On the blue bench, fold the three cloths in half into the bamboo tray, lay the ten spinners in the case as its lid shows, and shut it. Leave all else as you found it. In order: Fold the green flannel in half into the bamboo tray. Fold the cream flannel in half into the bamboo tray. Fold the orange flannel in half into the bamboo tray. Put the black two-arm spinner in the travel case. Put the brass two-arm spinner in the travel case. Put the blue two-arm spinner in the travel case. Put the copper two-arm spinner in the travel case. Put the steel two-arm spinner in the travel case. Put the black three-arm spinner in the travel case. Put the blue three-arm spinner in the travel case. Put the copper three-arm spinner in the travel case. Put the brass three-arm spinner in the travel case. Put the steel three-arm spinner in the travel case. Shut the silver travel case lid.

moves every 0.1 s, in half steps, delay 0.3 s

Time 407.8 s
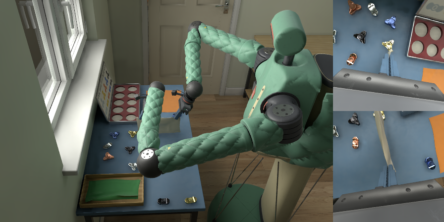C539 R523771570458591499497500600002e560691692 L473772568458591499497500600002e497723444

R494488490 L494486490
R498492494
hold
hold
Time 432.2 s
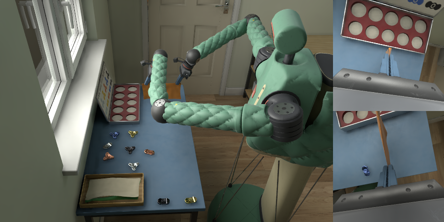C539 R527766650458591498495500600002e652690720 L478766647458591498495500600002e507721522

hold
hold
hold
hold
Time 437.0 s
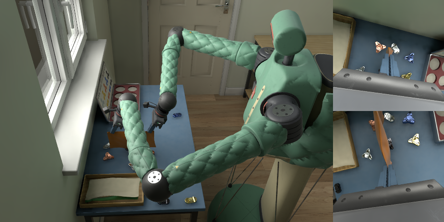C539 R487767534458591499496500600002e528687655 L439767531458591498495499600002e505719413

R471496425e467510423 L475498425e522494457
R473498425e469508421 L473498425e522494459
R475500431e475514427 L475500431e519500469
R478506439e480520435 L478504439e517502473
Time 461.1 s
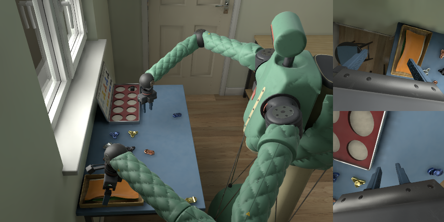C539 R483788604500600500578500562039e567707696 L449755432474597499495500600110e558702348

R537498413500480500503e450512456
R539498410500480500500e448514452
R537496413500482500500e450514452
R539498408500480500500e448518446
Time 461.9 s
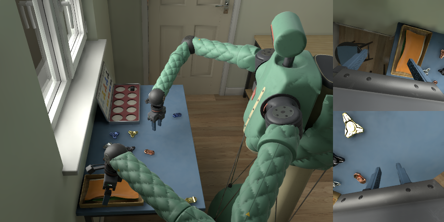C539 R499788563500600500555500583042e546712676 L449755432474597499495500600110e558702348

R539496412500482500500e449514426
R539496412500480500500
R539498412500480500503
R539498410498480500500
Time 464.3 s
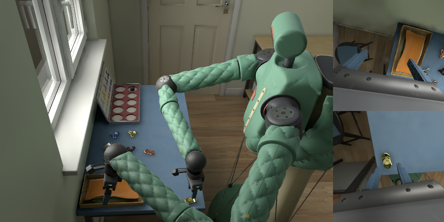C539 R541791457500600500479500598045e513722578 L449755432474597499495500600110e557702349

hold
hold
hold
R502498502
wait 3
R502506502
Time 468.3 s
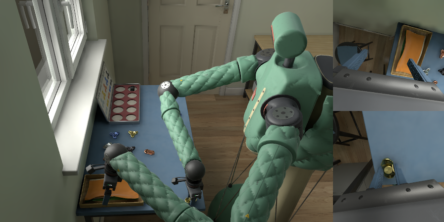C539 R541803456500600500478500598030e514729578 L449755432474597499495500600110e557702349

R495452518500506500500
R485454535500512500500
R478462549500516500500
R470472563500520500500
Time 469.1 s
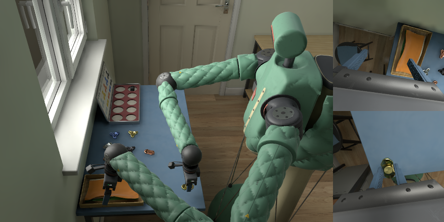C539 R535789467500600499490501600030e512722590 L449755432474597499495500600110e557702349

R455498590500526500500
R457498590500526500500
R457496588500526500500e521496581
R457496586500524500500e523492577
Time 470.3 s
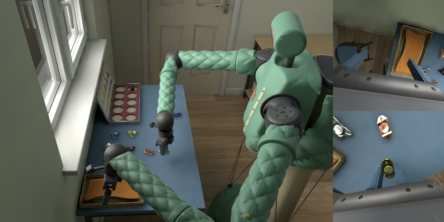C539 R506788524499600500548500588030e528718650 L449755432474597499495500600110e558702349

R457496588500526500500e534494551
R457498588500524500500e534494549
R459498586500524502500e534498545
R457496588500526502500e534496543
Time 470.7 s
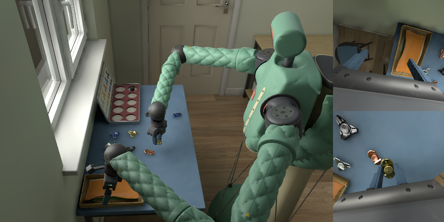C539 R496788543500600500564500577030e537715664 L449755432474597499495500600110e558701348

R455496590500526500500e531498537
R457496588500526500500e529496533
R457498588500526500500e527494531
R459496586500524500500
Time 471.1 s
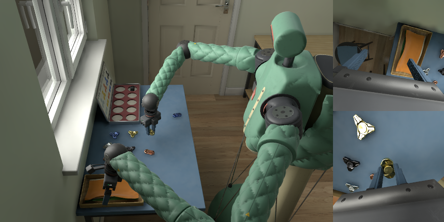C539 R488789560499600500576501565030e543714672 L449755432474597499495500600110e558702348

R455496590502526502500
R457496588500526502500
R457498586500524500500
R457498590500526500500e515496513
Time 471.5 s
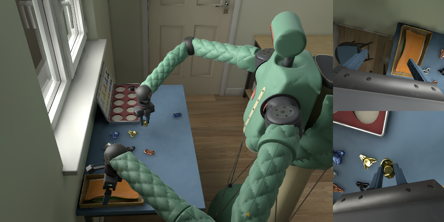C539 R477788581500600500588500548030e552712682 L449755432474597499495500600110e558702348

R457496588500526500500e512496512
R457496588500526502500e510498510
R459500584500524502500e506500506
R461502578500522500500
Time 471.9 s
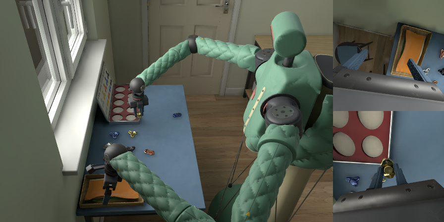C539 R468789597500600500595500532030e556711686 L449755432474597499495500600110e558702348

R468506567500518500500
R476512553502514502500
R483512539502510502500
R489508524500506500500
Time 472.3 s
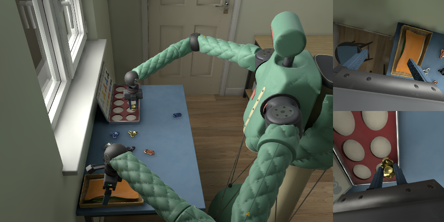C539 R459789615500600500599500515030e560710689 L449755432474597499495500600110e558702348

R495504514500504500500
hold
hold
hold
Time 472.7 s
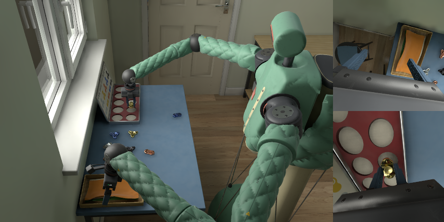C539 R455792624500600500600500507030e561712690 L449755432474597499495500600110e558702348

hold
hold
R500498500
hold
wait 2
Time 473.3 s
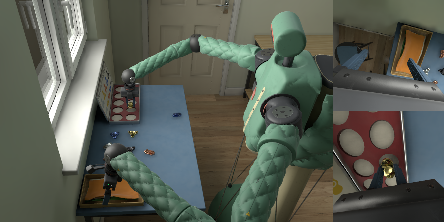C539 R454793624500600501600500506030e561712690 L449755432474597499495500600110e558702348

R502498502
R504504502
R504508500
R504508500498500500500
R504508502
R504508502
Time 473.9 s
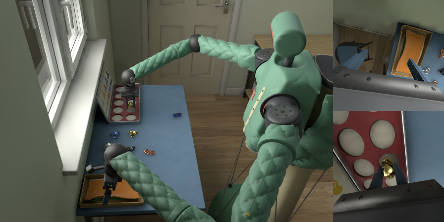C539 R454794624500600501600500506030e561713689 L449755432474597499495500600110e558702348

R504508502
R504508500
R504508502
R502508502
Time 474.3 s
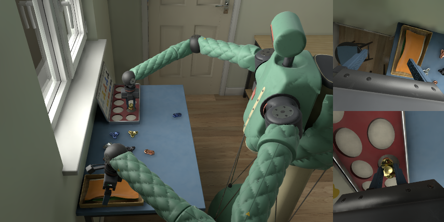C539 R455796624500600500600500506030e561714689 L449755432474597499495500600110e558702348

R502508502
R502508500
R502508500e488504488
R502506502
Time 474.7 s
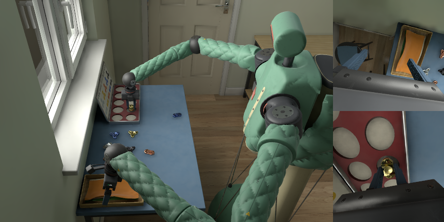C539 R455799624500600500600500506030e561715689 L449755432474597499495500600110e558702348

R502504502
R502502502
hold
hold
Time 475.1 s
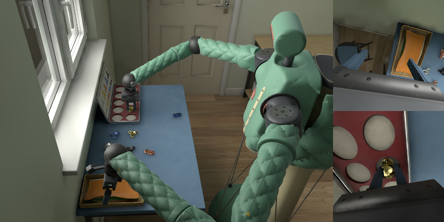C539 R455801624500600500600500506030e561715689 L449755432474597499495500600110e558702348

R502498500500502500510
R502498500500502500507
hold
R502498502
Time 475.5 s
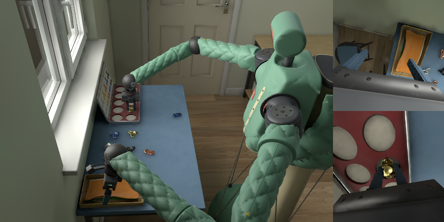C539 R455801624500600500600500506030e560715689 L449755432474597499495500600110e558702348

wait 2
R502492502
R502486502
R502476500
R504470500
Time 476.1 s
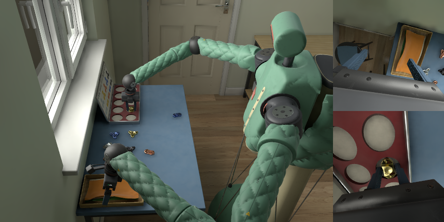C539 R455802624500600500600500505037e560716689 L449755432474597499495500600110e558702348

R510462502500496502500
R518458499500494500500
R530462497500488500500
R538470497500482500500e508486510
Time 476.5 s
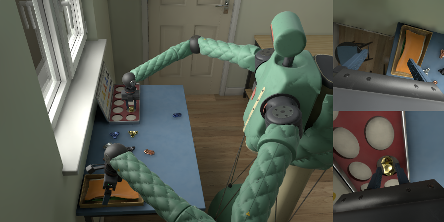C539 R455797624500600500600500505037e561714689 L449755432474597499495500600110e558702348

R544480498500478500500
R546486496498472500500
R548494496498468500500
R546498496500466500503
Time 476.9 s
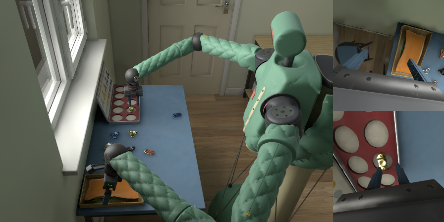C539 R462789623499600500599501516037e566709694 L449755432474597499495500600110e558702348

R546500496500466498500
R548498496500466498500
R546498496500468500500e514496509
R546498496500468500500e514496509
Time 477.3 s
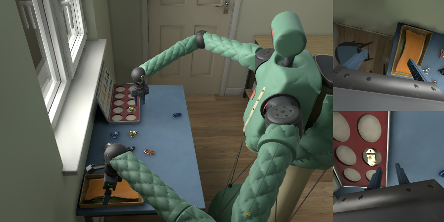C539 R471789622499600500592501539040e572709698 L449755432474597499495500600110e558702348

R546498496500466500500e514496509
R546498496500466500500
R546498498500466500500
R546500496500466500503
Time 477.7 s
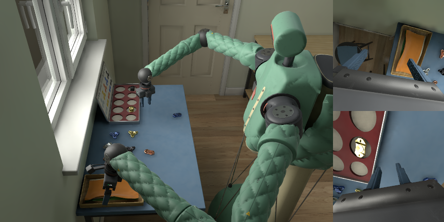C539 R480789621500600500582501558040e576708701 L449755432474597499495500600110e558701348

R546500496500466500500
R546498496500466498500
R548498496500466498500
R546498496500466500500
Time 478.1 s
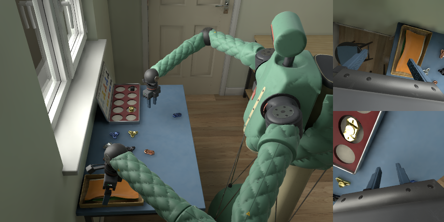C539 R490789620499600500562501579043e583707705 L449755432474597499495500600110e558702348

R546498496500466500500e514496507
R546498496500468500500e512490508
R546498496500468500500e514494507
R544498496500466500503
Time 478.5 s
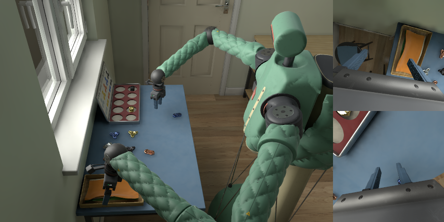C539 R500789619500600500539500592043e588706707 L449755432474597499495500600110e558702348

R544498496500466500500
R546500496500468500500
R546500496500466500500
R546500496500466498500
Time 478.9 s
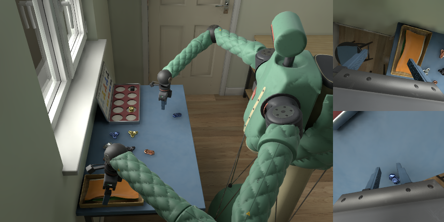C539 R509789618499600500515500599043e593704710 L449755432474597499495500600110e558702348

R548502496500470498500
R548504494500474500500
R544506494500478500500
R538508497500484500500
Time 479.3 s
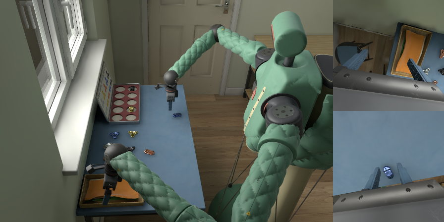C539 R519789617500600500490500600046e598704712 L449755432474597499495500600110e558702348

R528508499
R518506499500496500500e498498500
hold
hold
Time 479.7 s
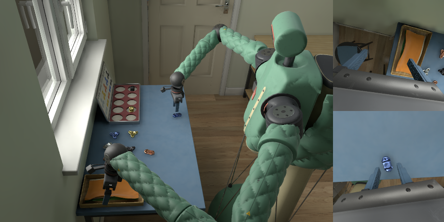C539 R528791616500600500476500597046e602705713 L449755432474597499495500600110e558702349

hold
hold
R502504500
R502514498498498500500
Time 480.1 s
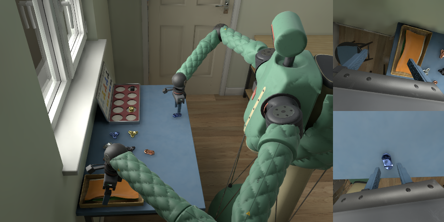C539 R529792615500600500475500597046e602704713 L449755432474597499495500600110e558702349

R502528498
R502536498
R502538498
R502534500
R502524500
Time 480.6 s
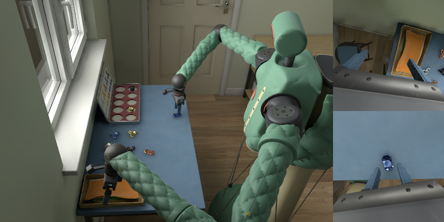C539 R529795615500600499474500597046e602706713 L449755432474597499495500600110e558702349

R502514500
R502506502
hold
hold
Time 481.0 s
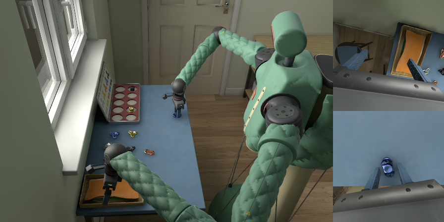C539 R529803615500600499474501597046e600709712 L449755432474597499495500600110e558702349

hold
R502498500500498500492
hold
R502498500500500500500
hold
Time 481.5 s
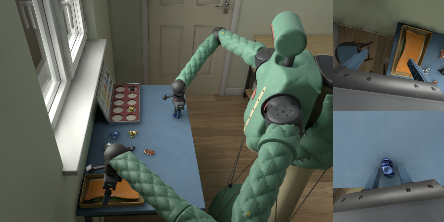C539 R529804615500600499474500597046e600709712 L449755432474597499495500600110e558702349

R502498500500500500492
hold
R502498502500500500497
hold
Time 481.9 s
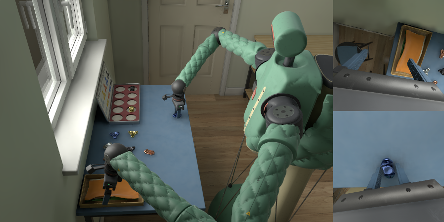C539 R529804615500600500474500596030e600709712 L449755432474597499495500600110e558702349

R502498502500500500490
R502498500500500500490
R502498500500500500490
hold
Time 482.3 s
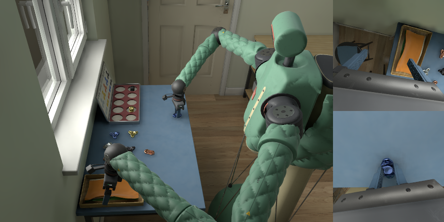C539 R529804615500600500474500596030e600709712 L449755432474597499495500600110e558702349

hold
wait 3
R502492500
R502484502
R500474502
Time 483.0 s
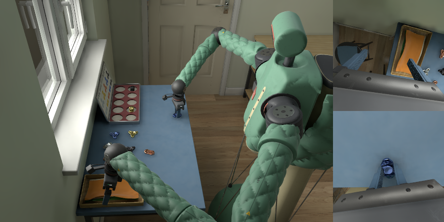C539 R529804615500600500474500596029e600709712 L449755432474597499495500600110e558702349

R500466502e494484500
R494456506500504500500
R486452511500508500500
R475456517500512500500
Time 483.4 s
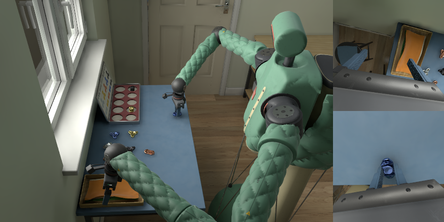C539 R529800615500600500474500596029e601708712 L449755432474597499495500600110e558702349

R467464523500518500500
R459472528500524500500
R457482530500526500500
R453490532500532500500
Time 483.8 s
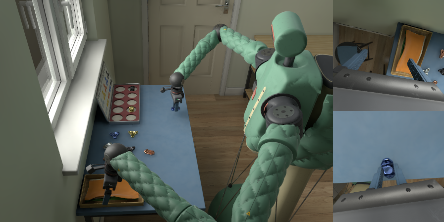C539 R523790618500600500483500599029e602704713 L449755432474597499495500600110e558702349

R455496532500534502500
R455498530500534502500e480500493
R453498532500536502500e476498491
R453498532500536500500
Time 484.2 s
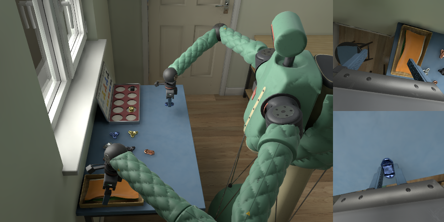C539 R514789625500600499505501600029e600704712 L449755432474597499495500600110e558702349

R455498532500534500500
R455496530500534500500
R453496532500534502500
R453498532500534502500
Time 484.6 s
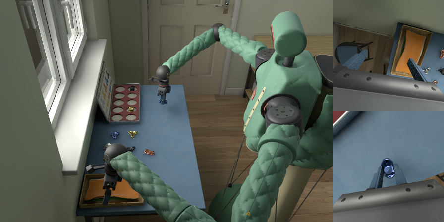C539 R503789631500600499531501595029e597703711 L449755432474597499495500600110e558702348

R453498532500536500500
R453496532500536500500e469502487
R453498530500534500500e465498485
R455498530502534502500e467504485
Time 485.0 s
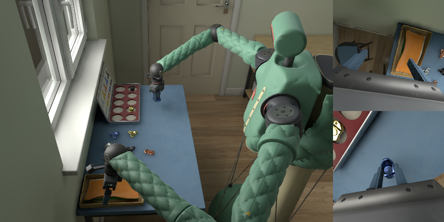C539 R493789638500600499555501584029e594704710 L449755432474597499495500600110e558702348

R455496532502534502500
R453496532500536500500
R455496530500534500500
R453498532500536500500
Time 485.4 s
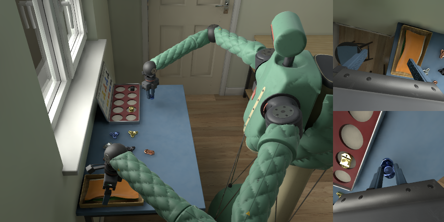C539 R484789644500600500572500569029e590704709 L449755432474597499495500600110e558702348

R453498532500534502500
R455496530500534502500
R455496532500534500500e463506479
R455498532500534500500e459502478
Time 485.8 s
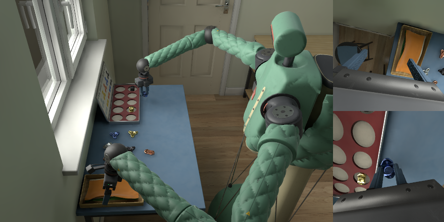C539 R472789651500600499589500545029e584706706 L449755432474597499495500600110e558702348

R455500530502534502500
R457504530502530502500
R459508528500524500500
R465512523500518500500
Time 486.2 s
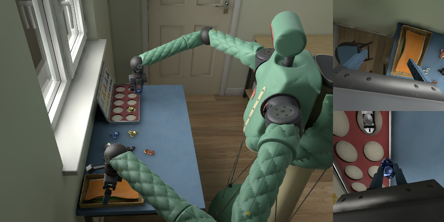C539 R462789658500600500598500521029e578706703 L449755432474597499495500600110e558702348

R475512517500512502500
R482510511500506502500
R490506508
R496500506500502500500
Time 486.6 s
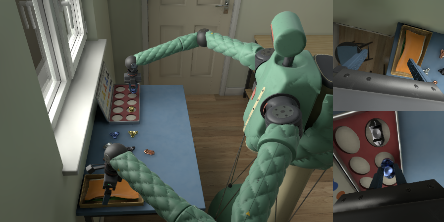C539 R454792663500600499600500507029e573708699 L449755432474597499495500600110e558702348

hold
hold
hold
R502500500
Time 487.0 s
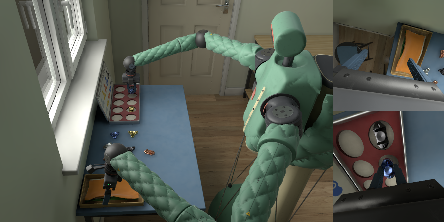C539 R453793664500600499600500505029e572709698 L449755432474597499495500600110e558702348

R504504498
R504508498
R502508498
R502508498502498500500
R502508498
R502508500
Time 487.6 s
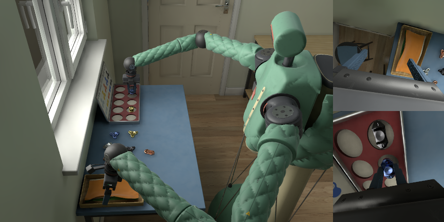C539 R453795664500600499600500505029e572709698 L449755432474597499495500600110e558702348

R502508500
R502508500e486506489
R502508500e484502489
R502508500e486508489
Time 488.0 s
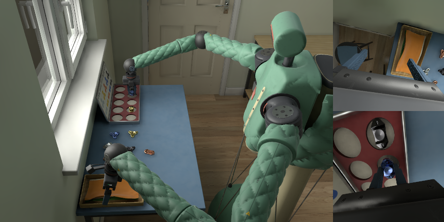C539 R453797664500600500600500506029e572711698 L449755432474597499495500600110e558702348

R502508500
R502508500
R504508502
R504506502
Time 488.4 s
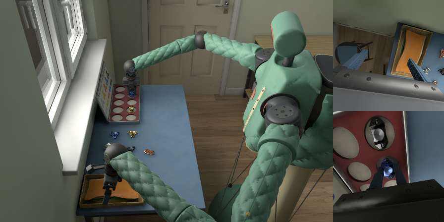C539 R453799663500600500600500506029e571710697 L449755432474597499495500600110e558702348

hold
R502498500
hold
hold
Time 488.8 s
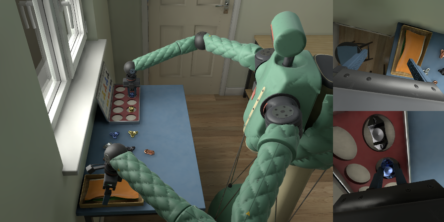C539 R453801663500600500600500506029e571712697 L449755432474597499495500600110e558702348

R502498500500500500510
R502498500500500500507
hold
hold
hold
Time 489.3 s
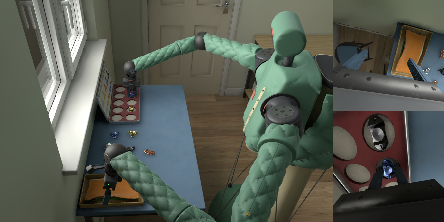C539 R453802663500600500600500506037e571712697 L449755432474597499495500600110e558702348

hold
R502492500
R502486500
R502476502
R502468500
R504462492500498500500
